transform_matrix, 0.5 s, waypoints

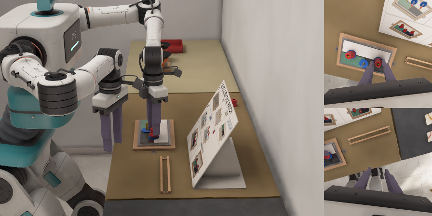R 295 -198 112, 0 0 -100, -33 -95 0, 51. L 391 38 50, -1 0 -100, 49 -87 0, 31. Base. Camera 578 -1612 822, -9 92 -39, 100 9 -1
right matrix: 0.945 -0.326 -0.003 0.295 -0.326 -0.945 0.000 -0.198 -0.003 0.001 -1.000 0.112; gripper: 0.051
left matrix: 0.870 0.494 -0.006 0.391 0.494 -0.870 0.001 0.038 -0.005 -0.003 -1.000 0.050; gripper: 0.031
base: 0.000 0.000 0.000

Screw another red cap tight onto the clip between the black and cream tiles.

right matrix: 0.946 -0.326 -0.003 0.295 -0.326 -0.946 0.000 -0.198 -0.003 0.001 -1.000 0.112
left matrix: 0.016 1.000 -0.004 0.391 1.000 -0.016 -0.003 0.038 -0.003 -0.004 -1.000 0.050
